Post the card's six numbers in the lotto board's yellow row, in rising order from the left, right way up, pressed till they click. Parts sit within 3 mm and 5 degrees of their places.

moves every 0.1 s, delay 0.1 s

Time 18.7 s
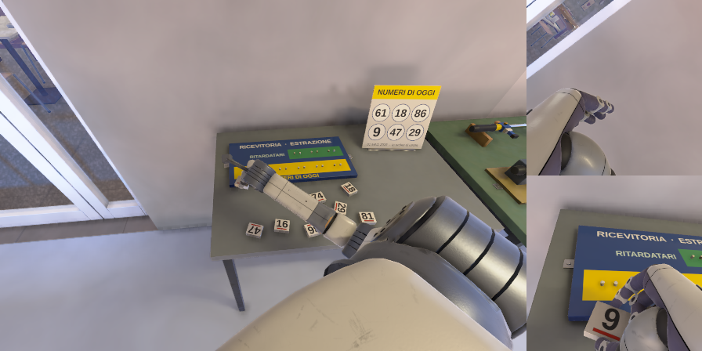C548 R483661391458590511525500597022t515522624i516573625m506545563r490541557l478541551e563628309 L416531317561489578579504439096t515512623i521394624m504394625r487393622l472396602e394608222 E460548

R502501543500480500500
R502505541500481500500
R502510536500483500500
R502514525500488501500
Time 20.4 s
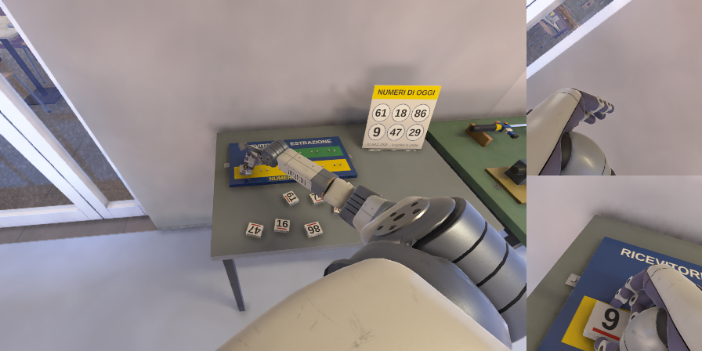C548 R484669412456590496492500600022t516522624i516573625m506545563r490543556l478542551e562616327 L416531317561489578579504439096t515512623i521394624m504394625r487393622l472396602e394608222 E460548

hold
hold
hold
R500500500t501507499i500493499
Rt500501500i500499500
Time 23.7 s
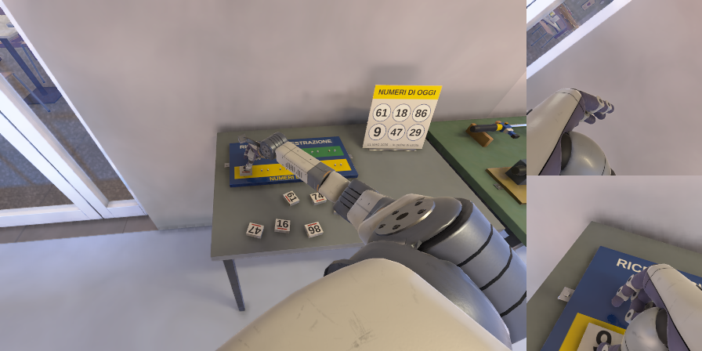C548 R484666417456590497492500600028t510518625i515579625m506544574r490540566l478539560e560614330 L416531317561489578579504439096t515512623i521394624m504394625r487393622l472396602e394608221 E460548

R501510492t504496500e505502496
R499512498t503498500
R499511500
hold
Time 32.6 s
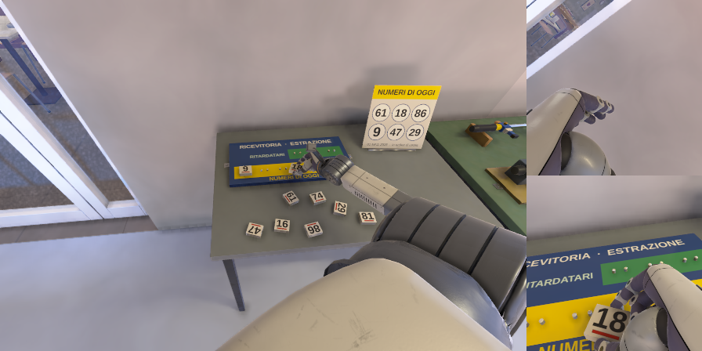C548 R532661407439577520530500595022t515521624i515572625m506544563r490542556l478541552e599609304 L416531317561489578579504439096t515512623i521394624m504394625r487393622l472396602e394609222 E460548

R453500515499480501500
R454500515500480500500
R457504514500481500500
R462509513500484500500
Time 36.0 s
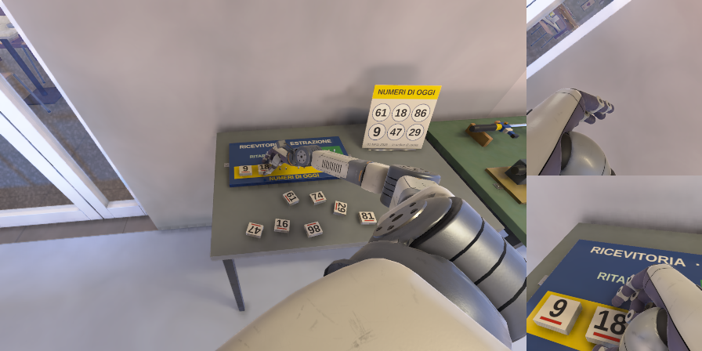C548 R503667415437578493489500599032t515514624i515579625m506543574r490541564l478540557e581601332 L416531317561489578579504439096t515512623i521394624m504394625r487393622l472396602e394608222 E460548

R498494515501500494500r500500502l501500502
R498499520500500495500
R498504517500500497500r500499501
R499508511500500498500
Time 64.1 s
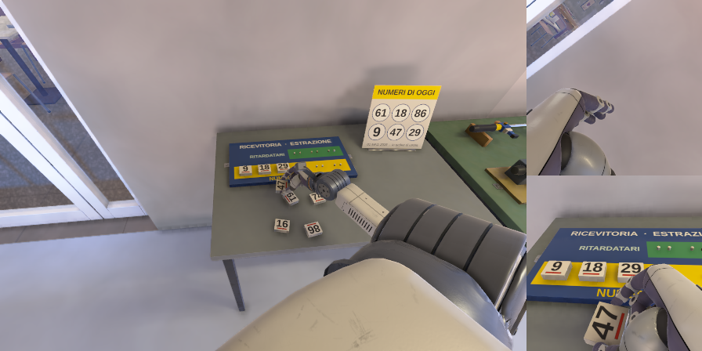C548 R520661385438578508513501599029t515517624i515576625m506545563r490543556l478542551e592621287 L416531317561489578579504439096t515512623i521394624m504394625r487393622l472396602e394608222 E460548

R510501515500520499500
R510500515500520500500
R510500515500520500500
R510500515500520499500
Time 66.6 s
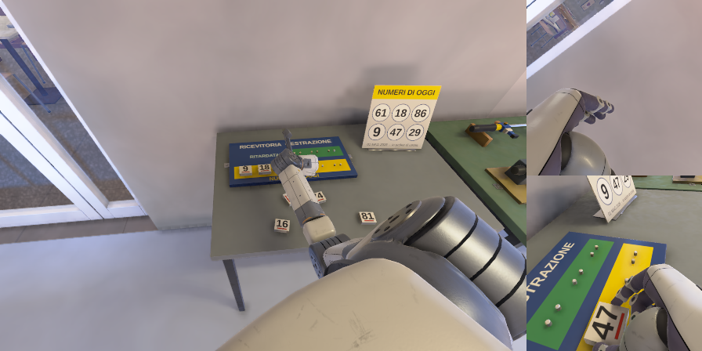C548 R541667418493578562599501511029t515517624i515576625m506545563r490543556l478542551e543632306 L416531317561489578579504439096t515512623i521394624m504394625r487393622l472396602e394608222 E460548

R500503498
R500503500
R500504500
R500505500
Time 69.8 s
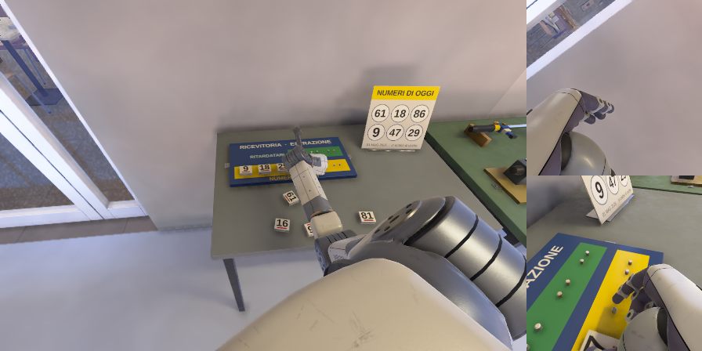C548 R550669420493582557599502510040t523509624i515583626m506544574r490540566l479539560e546631310 L416531317561489578579504439096t515512623i521394624m504394625r487393622l472396602e394609224 E460548

R500514501
R500502501
R498495501t484504501e501499503
R496491500t483504500
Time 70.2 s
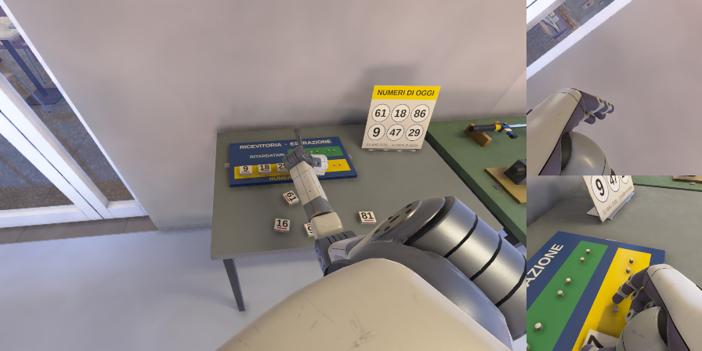C548 R550669420492582557599502510040t526509624i515583626m506544574r490540566l479539560e546631309 L416531317561489578579504439096t515512623i521394624m504394625r487393622l472396602e394609222 E460548

R489492497t483504499
R479495496t487502498
R476501497
R481506499t498499500
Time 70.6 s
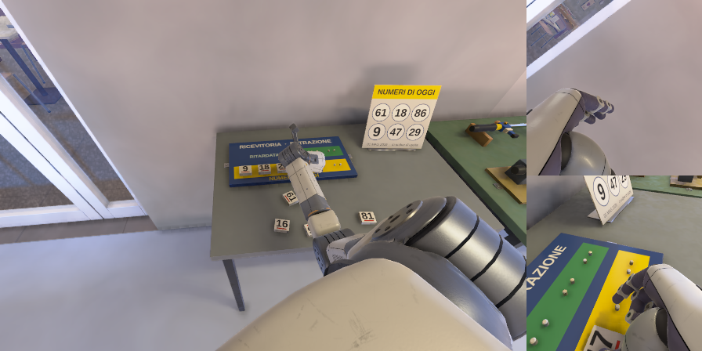C548 R546666419494583556600501510035t507514624i515583626m506544574r490540566l479539560e544631309 L416531317561489578579504439096t515512623i521394624m504394625r487393622l472396602e394608222 E460548

R490511499t500498500
R497513500t505497501
R500510500t509497501
Rt509498501
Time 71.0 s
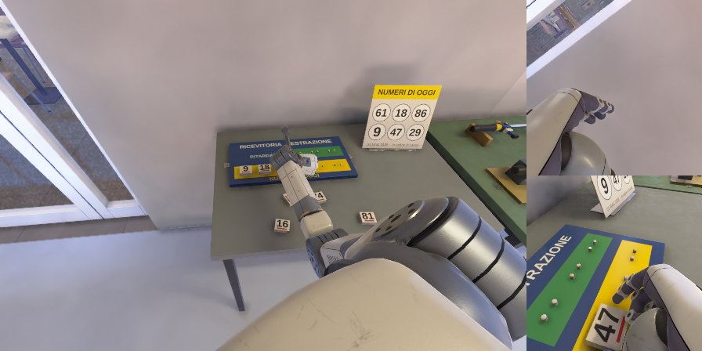C548 R541669418495583555600500510036t506513624i515583626m506544574r490540566l479539560e541631308 L416531317561489578579504439096t515512623i521394624m504394625r487393622l472396602e394608222 E460548

Rt507499501
Rt503499500
Rt501500500
Rt500504500i500495500
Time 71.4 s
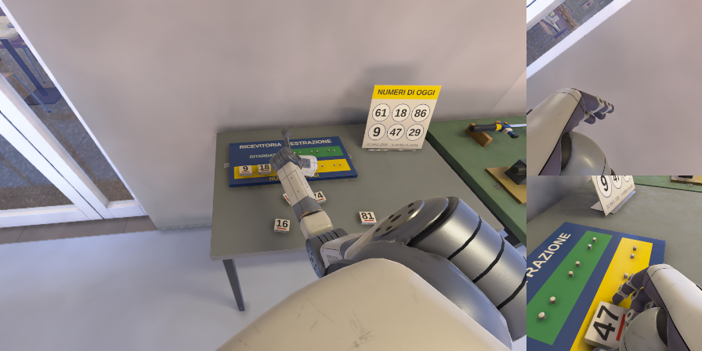C548 R541670418494583556600500510038t515510625i515583626m506544574r490540566l479539560e541631309 L416531317561489578579504439096t515512623i521394624m504394625r487393622l472396602e394608222 E460548

hold
Rt500504500
Rt500504500i500495500
hold
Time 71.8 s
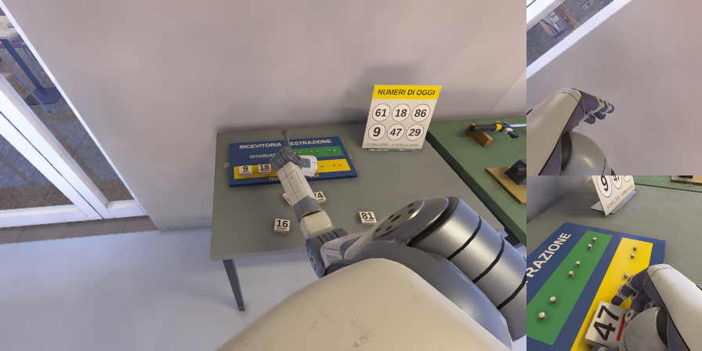C548 R541670418494583556600500510032t515514625i515579626m506544574r490540566l479539560e541631309 L416531317561489578579504439096t515512623i521394624m504394625r487393622l472396602e394608222 E460548

Rt500500499i500499500
Rt500505499i500494499m500500499r500500499l500500499
Rt501511498i501489498m500500497r500500497l501500497
Rt501514498i501486497
R500498500i501488498m500500497r500500497
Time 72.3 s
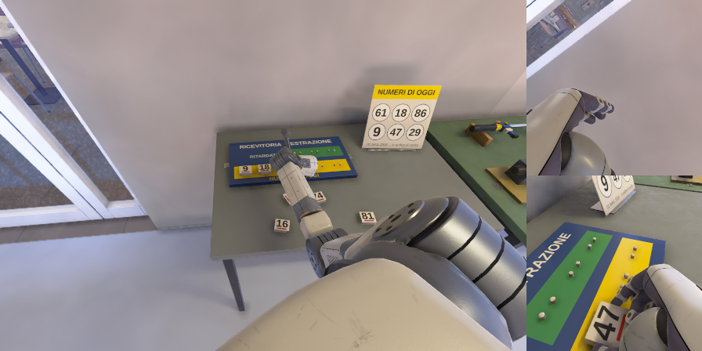C548 R541670418495583555600500510029t515515624i515576625m506544572r490540564l479539558e541631308 L416531317561489578579504439096t515512623i521394624m504394625r487393622l472396602e394608222 E460548

R500497500t500515498i501486498m500500497r500500497l501500497
R500497500m500500497
Rt501515498m500500497r500500497
Rm500500497r500500497l500500498
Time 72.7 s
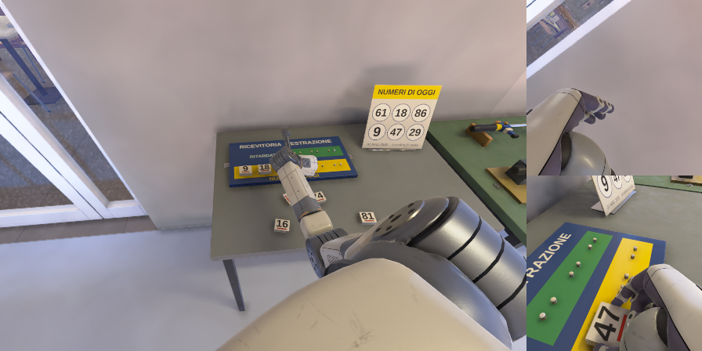C548 R541670418495583555600500510029t514516624i515575625m506544569r490540561l480539555e541631308 L416531317561489578579504439096t515512623i521394624m504394625r487393622l472396602e394608221 E460548

hold
Rt502513499i502488498m500500497r500501498l500501498
Rt501506499i501494499m500500499l500501500
Rt500500499i499500500m500500501r500500501l500500501
R500495499t500498500i500502500m500500502
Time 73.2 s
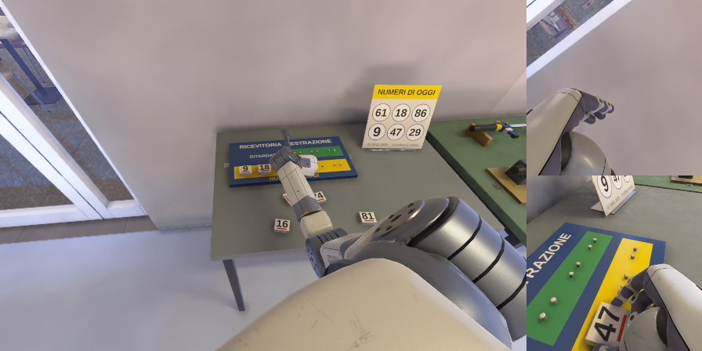C548 R541670418495583555600500510030t514515624i515576625m506544565r491541558l479540553e541631308 L416531317561489578579504439096t515512623i521394624m504394625r487393622l472396602e394608222 E460548

R500487499t500496500i500504500
R498481489499497500500t501494500i501508500m500500503r500500502l500500502
R495481473497493499500t501496500m500500505r499500503l501499502
R492486458496490499500i500504500m500500505r499500504l501499503e519513465
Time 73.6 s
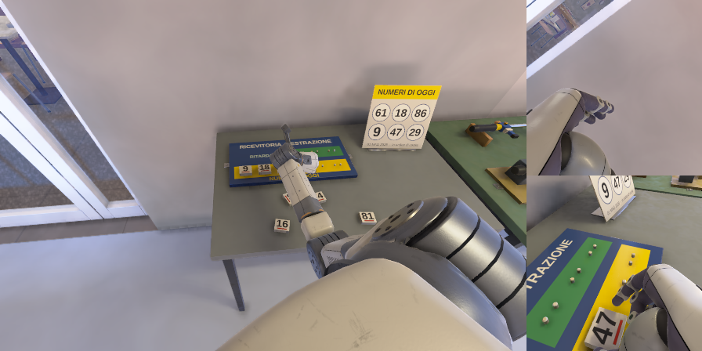C548 R540664415493583555599500512038t515510624i515582625m506544568r491540560l479539555e541631307 L416531317561489578579504439096t515512623i521394624m504394625r487393622l472396602e394608222 E460548

R490492450496488499500m500500504l500500502e533511462
R489500446495486499500m500500503r500501503l500500502e536508459
R489504444495485499500r500500502e531506456
R489504448495486499500r500500502l500500502e529502460
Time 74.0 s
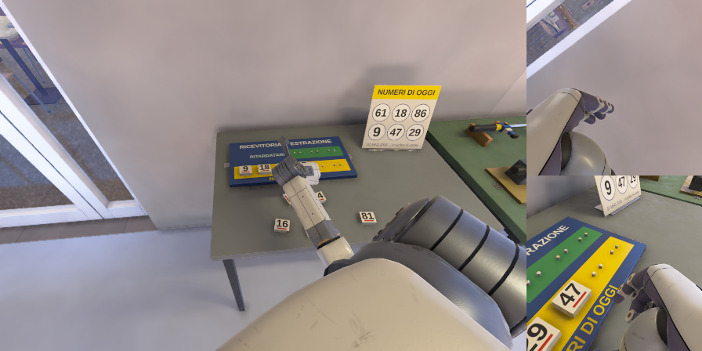C548 R537661398487586549596499527040t515509624i515584625m506543573r490540564l479539557e552636293 L416531317561489578579504439096t515512623i521394624m504394625r487393622l472396602e394608222 E460548

R489504451495487498500e530498466
R491503461496490498500r500500501e529496477
R493503472497492499500e520496484
R497501485e511498491
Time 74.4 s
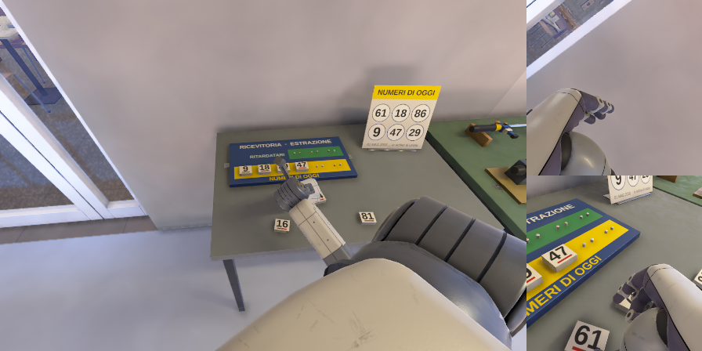C548 R532663377481590540590499544040t515509624i515584625m506543574r490540566l478539559e564636279 L416531317561489578579504439096t515512623i521394624m504394625r487393622l472396602e394608222 E460548

R499501494499498500500
hold
hold
hold
R498502505t500504500i501496500
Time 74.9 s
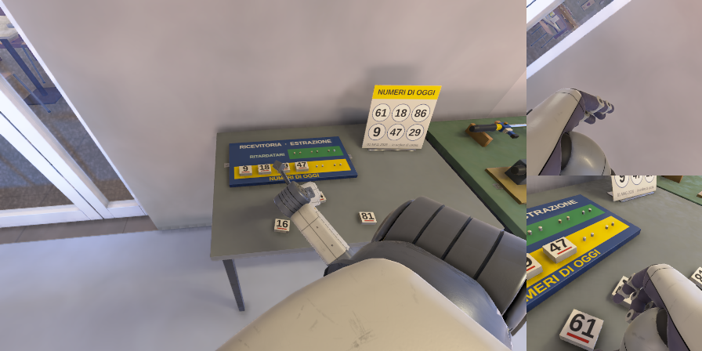C548 R531663374480590539588500547040t515509624i515584625m506543574r490540566l478539559e567635276 L416531317561489578579504439096t515512623i521394624m504394625r487393622l472396602e394608222 E460548

R495506510t500505500
R491512516t500504500i500497500
R489518519t500505500i500495500
R491521514t500499500i500499500
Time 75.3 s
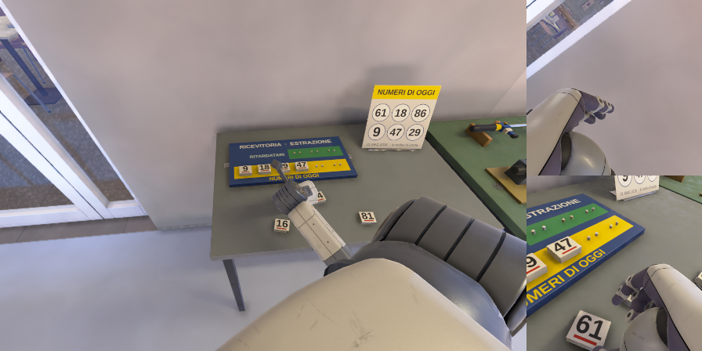C548 R530666377480590539588500547034t515513624i515581625m506543574r490540566l478539559e564636279 L416531317561489578579504439096t515512623i521394624m504394625r487393622l472396602e394608222 E460548

R496521507t500499500i500501500
R499515502
R500510500
hold
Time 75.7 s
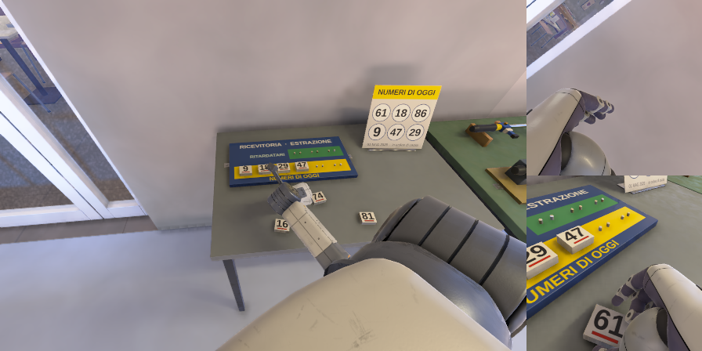C548 R527673381480590538588500547034t515513624i515580625m506543574r490540566l478539559e561636281 L416531317561489578579504439096t515512623i521394624m504394625r487393622l472396602e394608222 E460548

R500502500
hold
hold
hold
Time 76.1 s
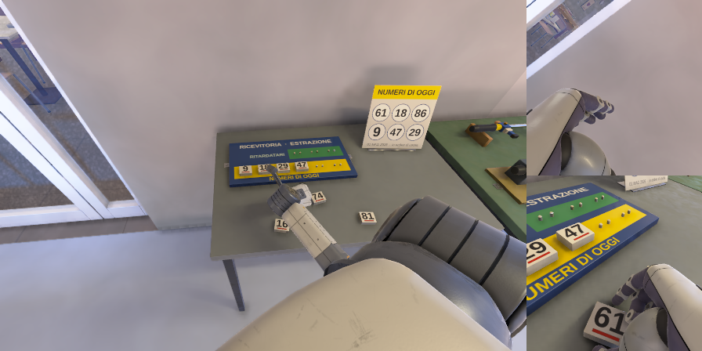C548 R527675381480590539588500547034t515513624i515581625m506543574r490540566l478539559e561637281 L416531317561489578579504439096t515512623i521394624m504394625r487393622l472396602e394608222 E460548

R501500500500501501500t500512500i500488500
Rt500504500i500496500
Rt500503500i500497500
Rt500499500i500497500
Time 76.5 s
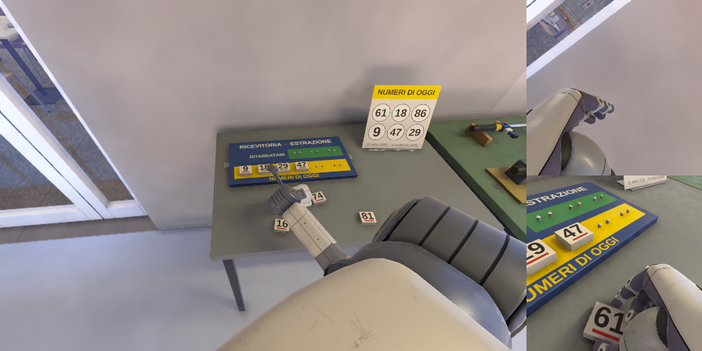C548 R527675381479590539589501546025t515519624i515575626m506543574r490540566l478539559e561637281 L416531317561489578579504439096t515512623i521394624m504394625r487393622l472396602e394608222 E460548

Rt500506500i500491499m500500499r500500499
R500498500t501512498i501486497m500500497r500500497l501501498
R500492500t500502500i500498500m500500501r500500501l501500500e504499502
R501483501500499500500t500507499i501493499m500500499r500501500
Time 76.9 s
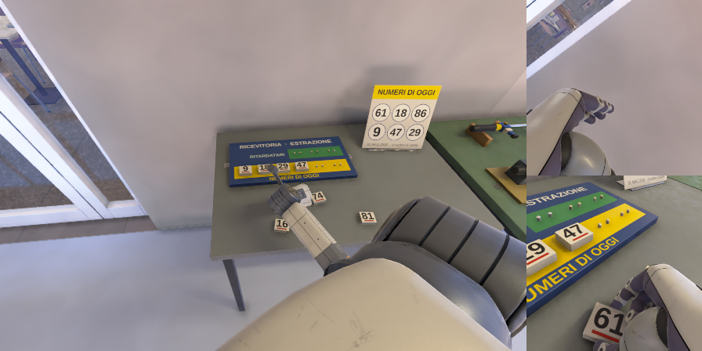C548 R527674381479590539589501546023t515519624i515571625m506543572r490540564l479539558e561637281 L416531317561489578579504439096t515512623i521394624m504394625r487393622l472396602e394608222 E460548

R505472505500495500500t501512498i502488498m500500497r500501498l500501498
R510466511500491500500t501514497i502485496m500500497r500500497l501500497
R515473517500486500500t501516497i502485496m500500497r500500497l501500497
R519485521500482500500m500500497r500500497l500500498e536485514
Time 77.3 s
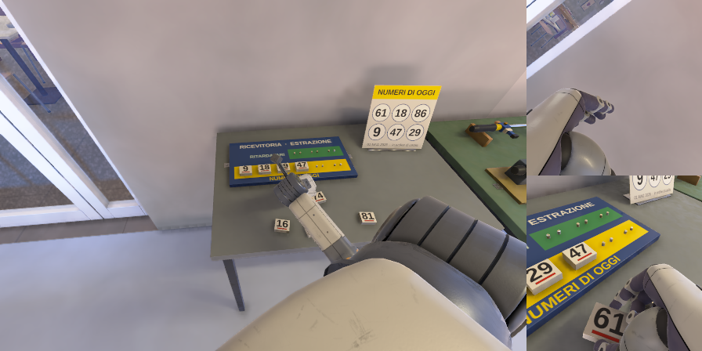C548 R530663384476590537584500554023t515519624i516571625m506543570r490540563l479539556e565635283 L416531317561489578579504439096t515512623i521394624m504394625r487393622l472396602e394608222 E460548

R521494523500480500500m500500497l500500498e540482514
R521498524500480500500i501486497m500500497r500500497l500500498e539480514
R521500523500481500500m500500497r500501497l500501498e536478514
R521500524501480500500
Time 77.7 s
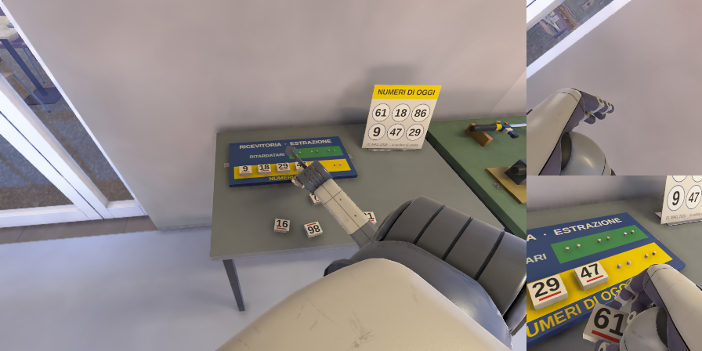C548 R537661393467590529567500574023t515519624i515571625m506543567r490540560l479539554e579629289 L416531317561489578579504439096t515512623i521394624m504394625r487393622l472396602e394608222 E460548

R520500523501480500500m500500497r500501498l500501498
R520500523500481500500
R520500524500481500500m500501498r499501498l500501498
R520500524500480501500
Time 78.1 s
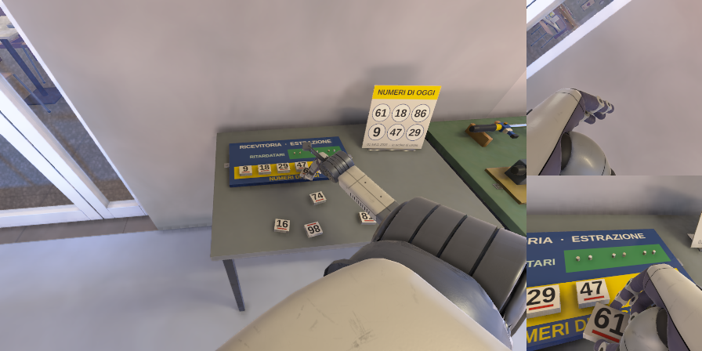C548 R545661402461590519544500590022t515520624i515571625m507544563r490541557l478541552e593618296 L416531317561489578579504439096t515512623i521394624m504394625r487393622l472396602e394608222 E460548

R519500523500480501500
R519500523500480500500
R519500523500481500500
R520499524500482500500
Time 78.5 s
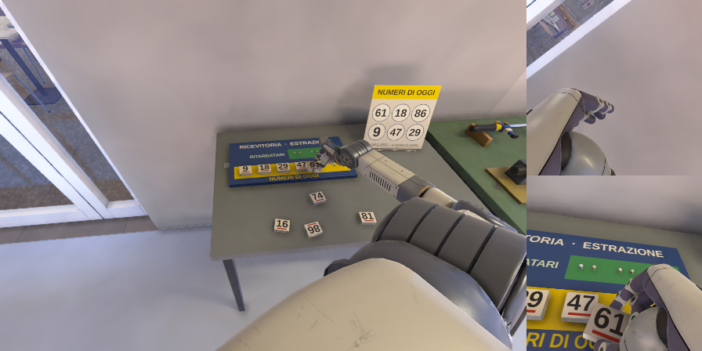C548 R553661411457590507517500599023t515520624i515571625m506544563r490542556l478541551e602603308 L416531317561489578579504439096t515512623i521394624m504394625r487393622l472396602e394609222 E460548

R519503522500483500500e489494523
R516508520500484500500
R509514513500488501500
R504514507501493501500
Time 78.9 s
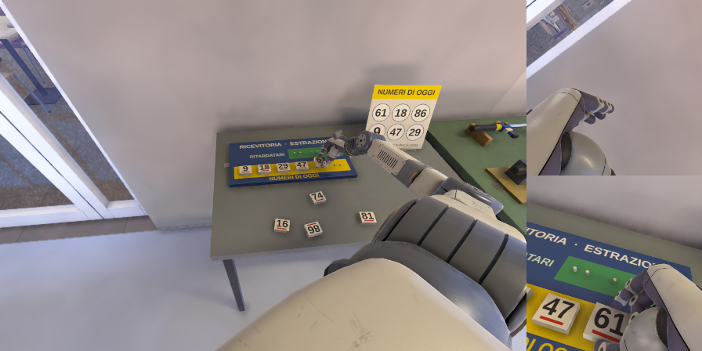C548 R560663420456590497494501600023t515520624i515571625m506544563r490542556l478541551e599598318 L416531317561489578579504439096t515512623i521394624m504394625r487393622l472396602e394608222 E460548

R501512501
R500505500500499499500
hold
hold
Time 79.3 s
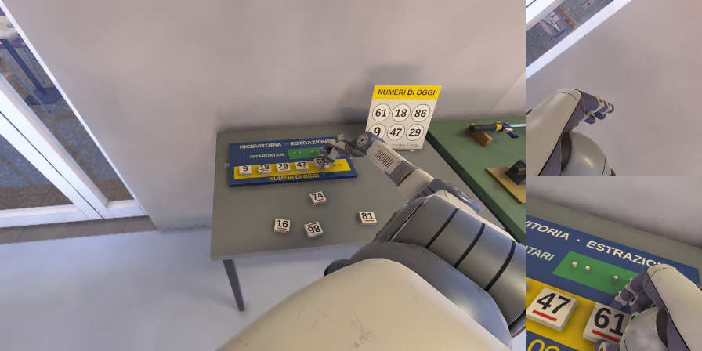C548 R561667421456590496490500600023t515520624i515571625m506544563r490542556l478541551e594602321 L416531317561489578579504439096t515512623i521394624m504394625r487393622l472396602e394608222 E460548

hold
R499501500
R498503500
R498504500
R500505500
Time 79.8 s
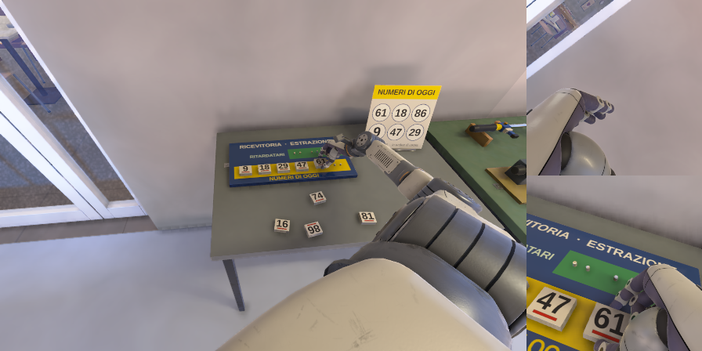C548 R561667421457590496490500600023t515520624i515571625m506544563r490542556l478541551e594602321 L416531317561489578579504439096t515512623i521394624m504394625r487393622l472396602e394608222 E460548

R500506501
R500507500
R500506500
hold
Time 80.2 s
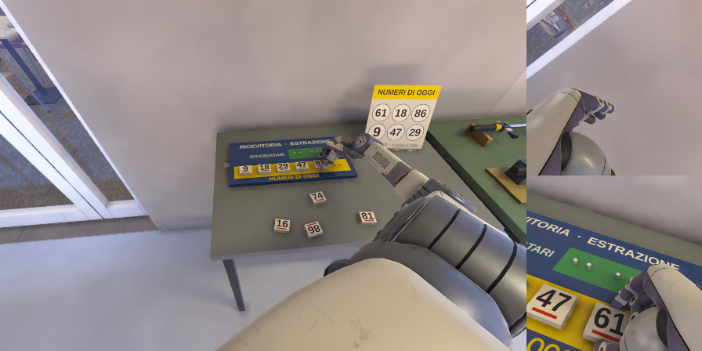C548 R560669421456590496490500600023t515520624i515571625m506544563r490542556l478541551e592603321 L416531317561489578579504439096t515512623i521394624m504394625r487393622l472396602e394608222 E460548

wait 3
Rt500508499i501492499
Rt500501500i500500501
Rt500498500i500502500
Rt500496500i500504500
R500501500t500494500i500507499m500499503r500499502l500499501
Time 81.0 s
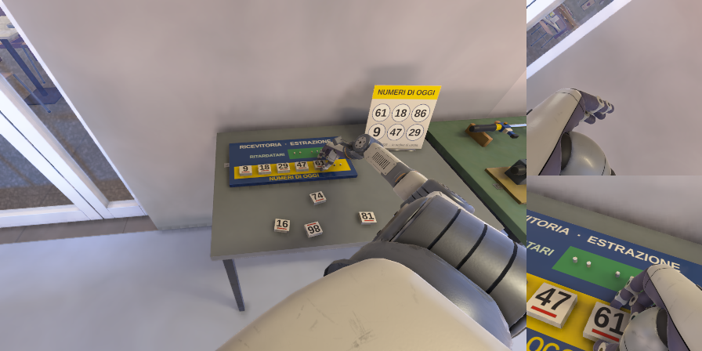C548 R560670421456590496490500600025t515518624i515573626m506544563r490542556l478541551e592603321 L416531317561489578579504439096t515512623i521394624m504394625r487393622l472396602e394608222 E460548

Rm500499506r501497503l501498505
Rt500498500i500503500m500500507r500499506l501498505
Rm500500506r500499504l501498504
R500496500t500501500m500500505r500500503l500500504
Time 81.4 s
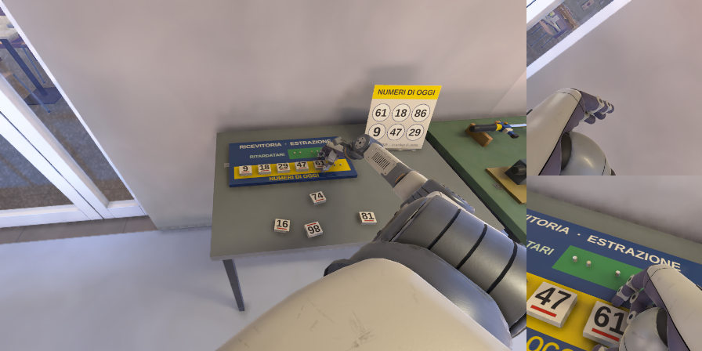C548 R560670421456590495490500600033t515514624i515579625m506544569r490540561l479539555e592603321 L416531317561489578579504439096t515512623i521394624m504394625r487393622l472396602e394608222 E460548

R500491500m500500504r500500502
R500488502r500500502l500501503
R500489506r500500502l501500502
R500493512r500500502
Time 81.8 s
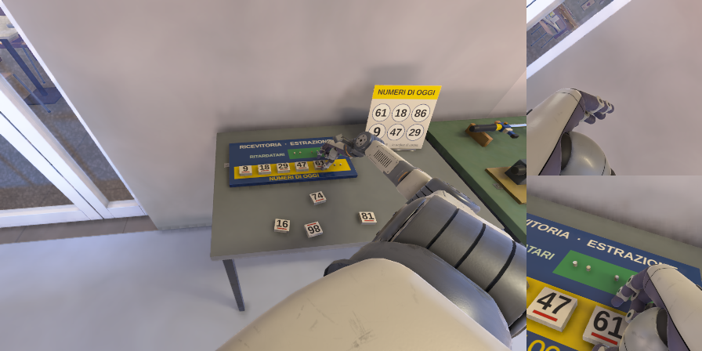C548 R560667421457590496490500600032t515515624i515579626m506544574r490540563l478539559e593602321 L416531317561489578579504439096t515512623i521394624m504394625r487393622l472396602e394608222 E460548

R499498518r500500502
R498502519
R498506514
R499510507
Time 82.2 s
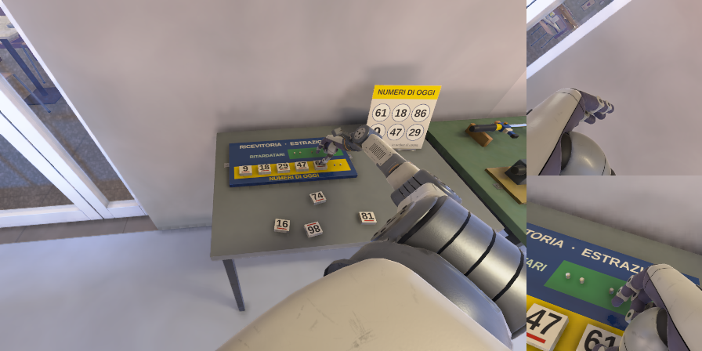C548 R560666428456590495490500600032t515515624i515579626m506544574r490540566l479539560e588602326 L416531317561489578579504439096t515512623i521394624m504394625r487393622l472396602e394608222 E460548

R499515502
R500520499
R499524499t497502500
R497525499
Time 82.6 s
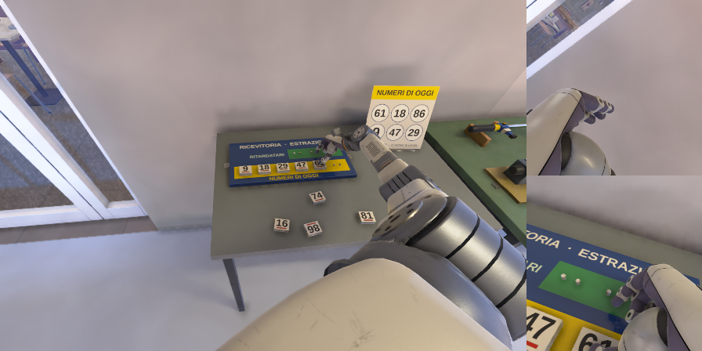C548 R561667431456590496490500600033t520513624i515579626m506544574r490540566l479539560e582602332 L416531317561489578579504439096t515512623i521394624m504394625r487393622l472396602e394609224 E460548

R496524499t492503501
R495518499t491504501
R495507498t489504501
R496500497502500500500t489504500
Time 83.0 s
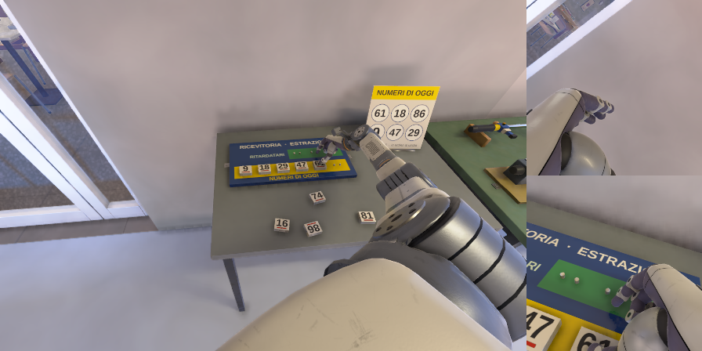C548 R561667431456590494490502599033t519513624i515579626m506544574r490540566l479539560e581601333 L416531317561489578579504439096t515512623i521394624m504394625r487393622l472396602e394609223 E460548

R498496496t490503500
R501495491
R502496482t495502499e525497480
R502500479t503499500
